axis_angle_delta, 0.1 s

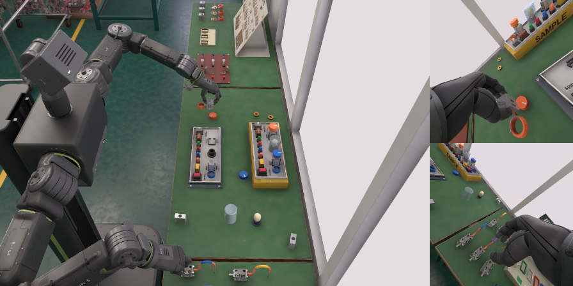R 389 -365 191, 0 0 -100, 97 25 0, 28, tips 12 19 104, 20 59 106, 5 60 105, -8 34 55, -18 33 50. L 474 411 81, -1 1 -100, -100 -8 1, 23, tips 12 -20 104, 20 -55 106, 5 -57 105, -9 -36 47, -18 -35 43. Base. Camera 494 -762 1090, 0 68 -74, 100 1 1

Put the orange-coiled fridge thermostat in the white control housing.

right rotation: 0.98 -0.17 -0.04 0.1; gripper: 2.9; thumb: 0.0 0.0 0.0; index: 0.0 0.0 0.0; middle: 0.0 0.0 0.0; ring: 0.0 0.0 0.0; little: 0.0 0.0 0.0
left position: 0.2 -3.7 0.0; rotation: -0.02 -0.02 -1.00 22.0; gripper: 0.8; thumb: 0.3 -2.3 -0.7; index: -0.2 1.4 -0.4; middle: 0.0 0.9 -0.3; ring: 0.0 0.0 0.0; little: 0.0 0.0 0.0
base: 0.0 0.0 0.0
